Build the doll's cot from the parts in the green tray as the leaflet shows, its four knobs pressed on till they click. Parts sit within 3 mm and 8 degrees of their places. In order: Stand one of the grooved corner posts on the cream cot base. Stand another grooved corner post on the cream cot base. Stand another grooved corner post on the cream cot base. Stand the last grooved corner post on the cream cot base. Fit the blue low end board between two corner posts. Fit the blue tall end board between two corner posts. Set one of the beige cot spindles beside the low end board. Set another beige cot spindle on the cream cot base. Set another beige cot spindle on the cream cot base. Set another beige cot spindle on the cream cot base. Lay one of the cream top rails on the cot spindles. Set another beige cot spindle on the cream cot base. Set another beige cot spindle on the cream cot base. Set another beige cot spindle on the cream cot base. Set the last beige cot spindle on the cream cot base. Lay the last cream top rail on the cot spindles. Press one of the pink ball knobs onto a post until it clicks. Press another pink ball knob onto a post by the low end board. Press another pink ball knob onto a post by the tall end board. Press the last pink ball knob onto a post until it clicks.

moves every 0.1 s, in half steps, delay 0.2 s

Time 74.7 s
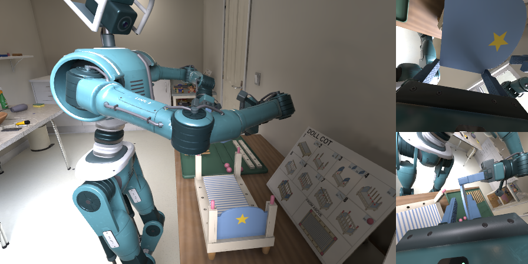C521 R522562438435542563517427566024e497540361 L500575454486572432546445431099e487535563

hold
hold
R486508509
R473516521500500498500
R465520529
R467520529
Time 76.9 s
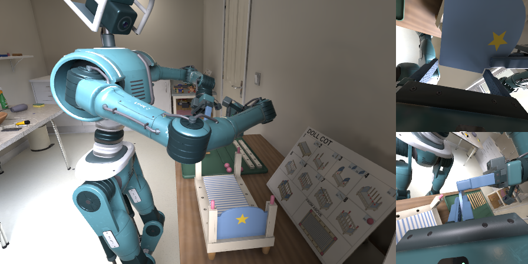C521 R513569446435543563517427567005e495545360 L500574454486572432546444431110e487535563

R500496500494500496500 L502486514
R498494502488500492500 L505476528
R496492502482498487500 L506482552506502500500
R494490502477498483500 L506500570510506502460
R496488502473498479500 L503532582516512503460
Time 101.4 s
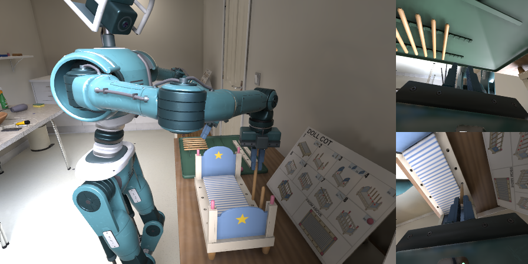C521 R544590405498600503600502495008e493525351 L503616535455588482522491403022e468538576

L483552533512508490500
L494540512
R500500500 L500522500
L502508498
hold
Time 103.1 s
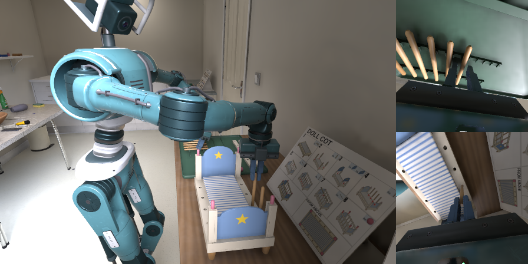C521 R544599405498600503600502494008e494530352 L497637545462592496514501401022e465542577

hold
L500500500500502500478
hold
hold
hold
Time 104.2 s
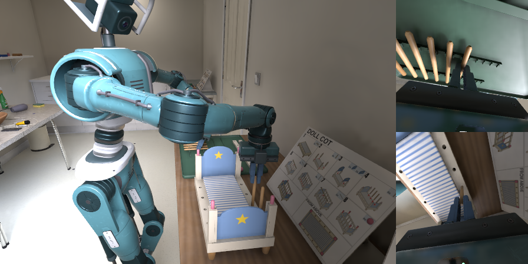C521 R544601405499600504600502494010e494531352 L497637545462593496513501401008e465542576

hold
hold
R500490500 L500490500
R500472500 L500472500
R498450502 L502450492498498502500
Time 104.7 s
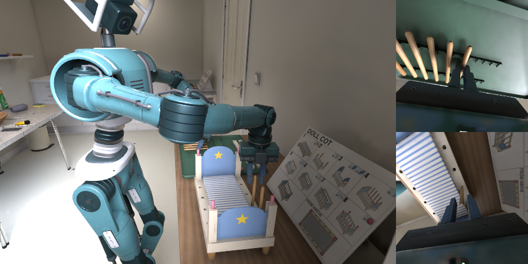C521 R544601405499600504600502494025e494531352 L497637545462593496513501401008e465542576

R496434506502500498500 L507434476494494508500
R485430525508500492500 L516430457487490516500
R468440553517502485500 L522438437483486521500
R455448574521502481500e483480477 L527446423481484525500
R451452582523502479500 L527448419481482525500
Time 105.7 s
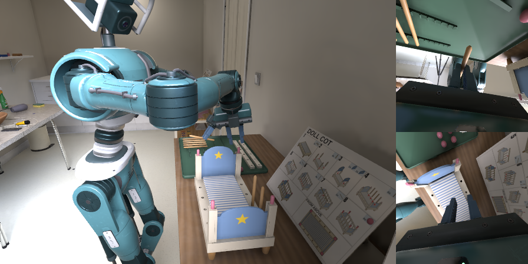C521 R530574429520595525598482490025e490522346 L506610519442575467534486407008e477541570

R449450584525502477500 L529446421479482525500
R451450578523500479500e521486533 L529446421479482525500
R453454574521500481500e525486539 L531446421479482523500e531506465
R462464561519502483500e523492539 L531444421481482525500e529508463
R472474543514502489500 L533444421481482525500e527512461
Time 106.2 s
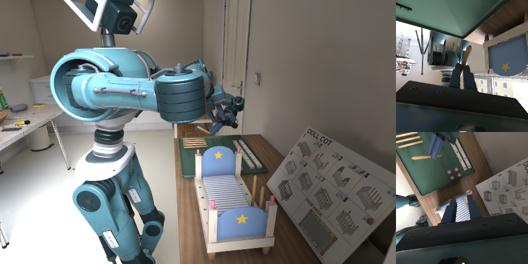C521 R516560452540580545592464483025e495519354 L515594496434549443554479419008e488545558

R485484523508500494500 L531448423481484523500e521516463
L529450429481484521500e519514467
L524458443483486519500e515510473
R500500500 L517470461488490514500
L511484478494494508500
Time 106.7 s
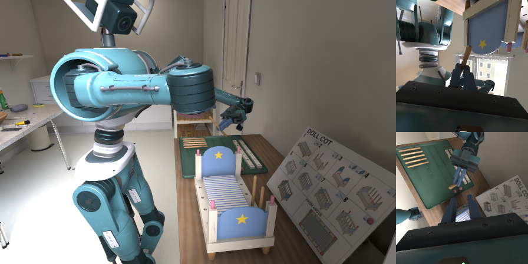C521 R510555460546573551589459479025e498518359 L522581477435526428569480430008e494548550

L504494490
hold
hold
hold
hold
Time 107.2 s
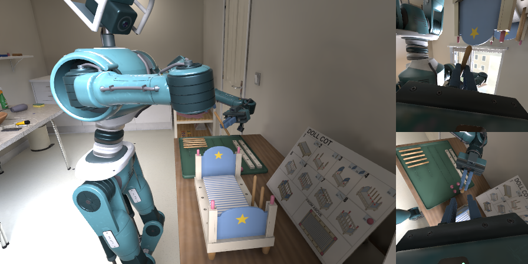C521 R510555460546573551589459479025e498518359 L525577471438518424574481435008e495549547

R510514510
R521528521
R527536525498500500500
R525536525
R521530523
R517524517
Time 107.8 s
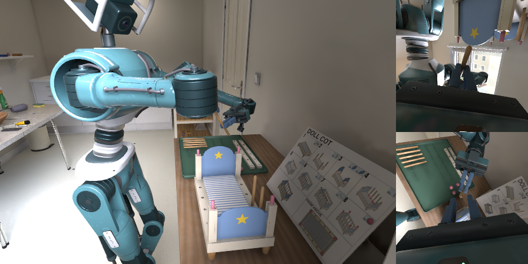C521 R515562465546573550589459479025e500522363 L525577472438518424574481435008e495549547

R510514508
hold
hold
R500500500500500500475
hold
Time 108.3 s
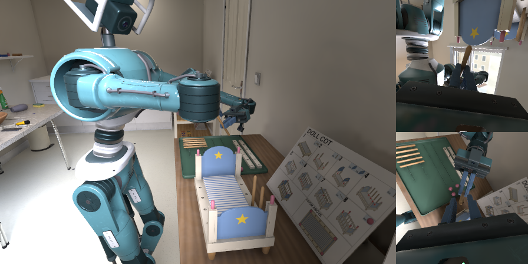C521 R518565467546573551589459479025e501525365 L525577472438518424574481435008e495549547

hold
hold
L500500500500500500518
hold
hold
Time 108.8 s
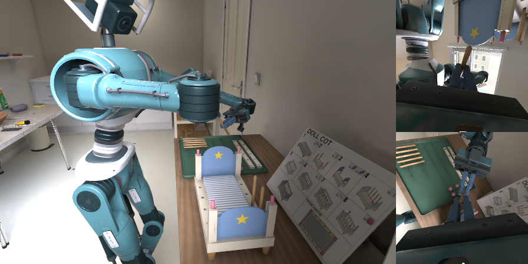C521 R518565467546573551589459479008e501525365 L525577472438518424574481435011e495549547

hold
R500498498500502500500 L502500502
R509494482500506504500 L511496514
R519490465498510510500 L521494533500500498500
R534486439495516518500 L520502555504504494500
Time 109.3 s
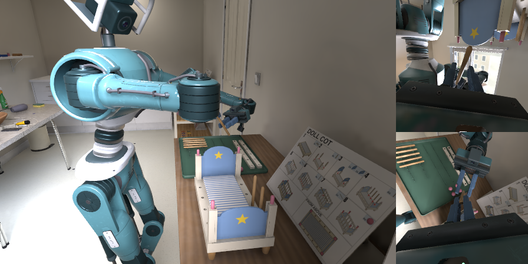C521 R518564466546574549589460477008e501524364 L526577473438518424574481435026e495549547

R545484422493520524500 L510516570508508488496
R549482412493524528500e472474449 L489536578515512483500
R549486410493526528500 L469552581519516477500
R547496414491526528500 L459558583521518475500
R543510417491526530500 L457556583523518473500
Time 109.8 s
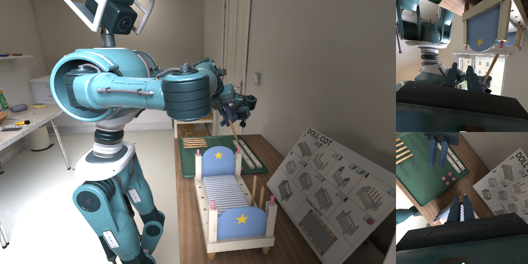C521 R528561448539584539590475464008e496520355 L526581489435530430567479429022e494546550

R541530423491526530500 L459556583523520473500e466478547
R537550429491526528500 L459556583521520475500
R532572437491526526500 L461556583521518475500
R526586445493524526500 L461558583521518475500
R517596461495516518500 L461556583521518473500
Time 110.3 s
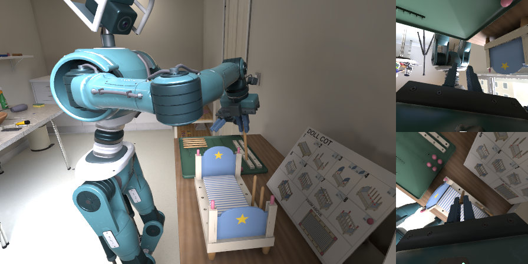C521 R540570426521595524582497443008e492522348 L514598513436560452547481414022e483542565

R511592478498510510500 L461554583523518473500
R504572492498504504500 L461554583523518475500
R500546498 L463556585521518475500
R500524500 L463554585521518475500
L465554581521518475500
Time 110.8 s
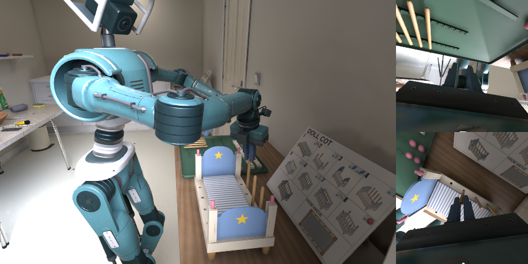C521 R542590421513597520577503436008e492530349 L505611533446580474529489405022e472539573

L467556573519516477500
L474558563517514481500
L483550537510508488500
L494540514
L502522502
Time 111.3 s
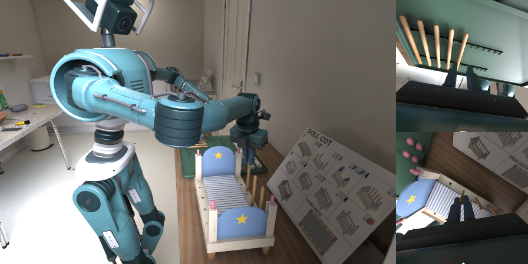C521 R542592421513597520577503436008e492532349 L496627552462592495514501401022e459537580

hold
L500500498500500498500
hold
hold
hold
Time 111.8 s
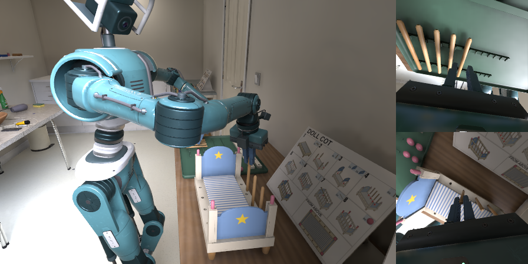C521 R542592421513597520577503436008e492532349 L496630553463593496514501401022e459538580

R498508500 L500510500e510498496
R498516500 L500520500
R500518500 L502524500
R500518500 L500524500
R500520500 L500522500
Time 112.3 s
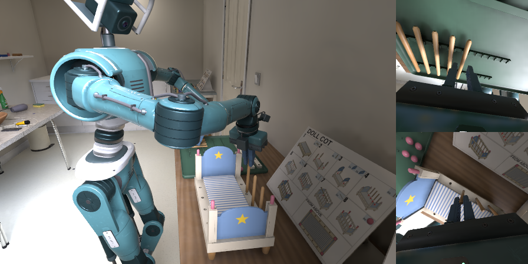C521 R542594421513597520577503436008e492532349 L496633552463593495514501401022e461538579

R500524500 L500518500
R500526500 L500510500
R498526500e500502500
R498516500e502500502
R500504500
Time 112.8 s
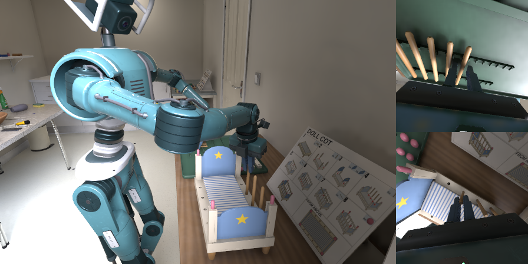C521 R542601421513597520577503436008e492535350 L496637552463593495514501401022e462541578

hold
L500500500500500502478
hold
hold
hold
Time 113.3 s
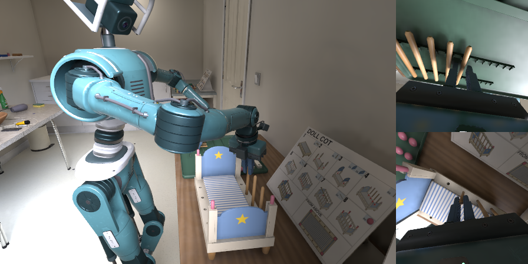C521 R542601421513597520577503436008e492535350 L496637553462592495514501401015e462541578

hold
hold
R500500500500500500517
hold
hold
hold
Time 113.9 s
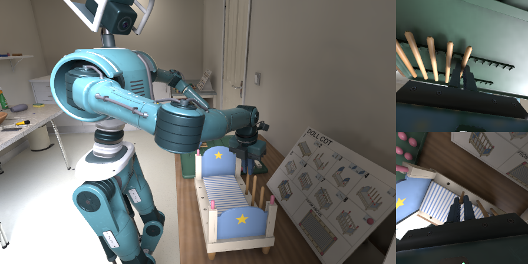C521 R542601421513597520577503436014e492535350 L496637553462592495514501401008e463541578

R500490500 L500490500
R500470500 L500472500
R498446504500502500500 L502450492498500502500
R492430510502506498500 L507434474494496508500
R481428525504514496500 L512430450488494514500
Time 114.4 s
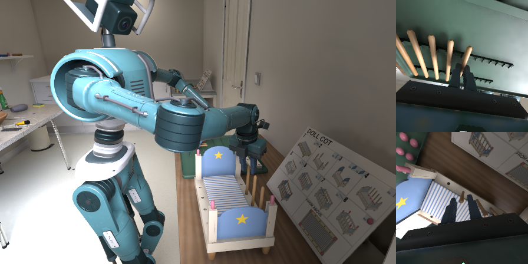C521 R542598421513597520577503436025e492534350 L496634552462592495514501401008e462540579

R464442545508526494500 L517438429479490521500
R454452558512534492500 L521444417475488525500
R452456562512536492500 L523446411475488525500
R452456562512536492500 L521446411475488525500
R452456562512536490500 L521446411475486525500e549508470
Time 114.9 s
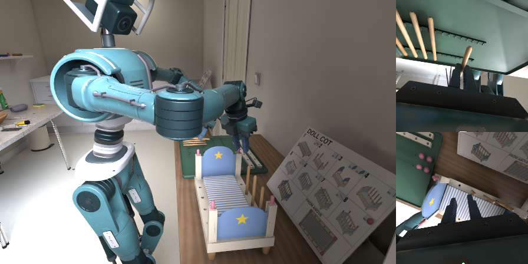C521 R534581431522595523562505422025e493527350 L500616536449583478522488403008e468539576

R450456560512536490500e523476539 L523446411475486525500
R450454560512536492500e526470551 L525446411475488525500
R450456560512536492500 L523446413475488525500
R452456560512536490500 L523444413475488525500
R450454560512536490500 L525444413475486525500
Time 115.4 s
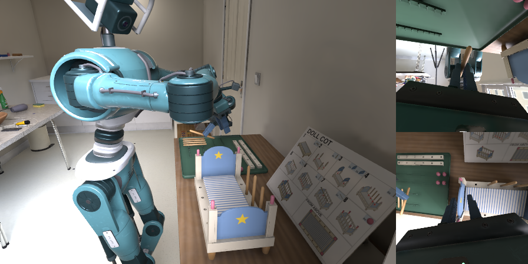C521 R521569447536591522534510406025e499521362 L507602512436562455538474411008e480542567

R450454558512536492500 L525444413475486525500
R452456556512536492500 L525444415475488525500
R454460554512534492500 L525442415477488525500
R460466545510528492500e503458580 L525444417477486525500e529514461
R473476531506520494500e494448556 L525448423477486523500
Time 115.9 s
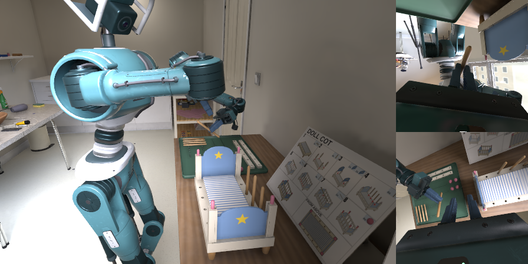C521 R508557462549586517503517402025e505513385 L513587489431534436554466423008e489548556

R485486517504512498500e493458528 L520458437481490519500
L516470455488494514500
L509482474492496508500
R500500500
L500500498500498500500
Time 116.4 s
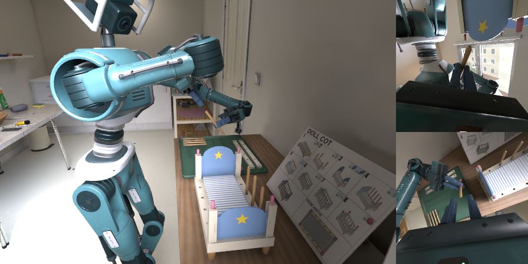C521 R503553468553584513491522403025e504505393 L519576472433511427566465434008e493550549

L500500500
hold
hold
R512514502
R522530505500500498500
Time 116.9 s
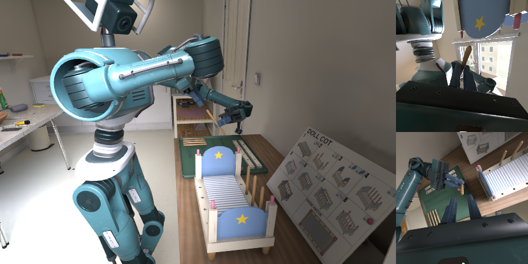C521 R503553468553584514491522403025e504505393 L519575472434510426567465435008e493550549

R528540505
R526538507
R524532505
R518526505
R510516502
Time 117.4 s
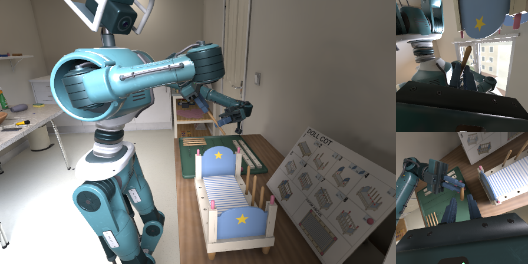C521 R508561469554583513491522403025e505511392 L519575472434510426567465435008e493550549

hold
R500500500
R500500500498500500475
hold
hold
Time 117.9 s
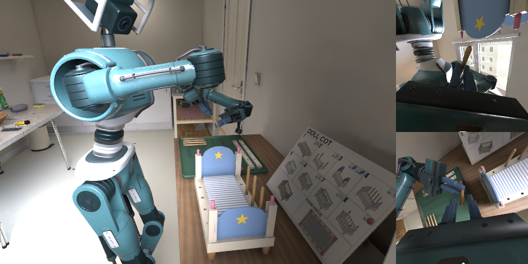C521 R510563470554583514491522403025e505512392 L519575472434510426567465435008e493550549

hold
hold
hold
L500500500500500500518
hold
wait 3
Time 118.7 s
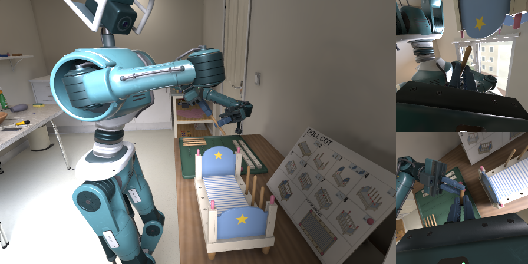C521 R510564470554583513491521403008e505512393 L519575472433510426567465435008e493550549

hold
hold
hold
R502498498 L502500502
R510492486500500506500 L513498514
R525486471500502512500 L527498531
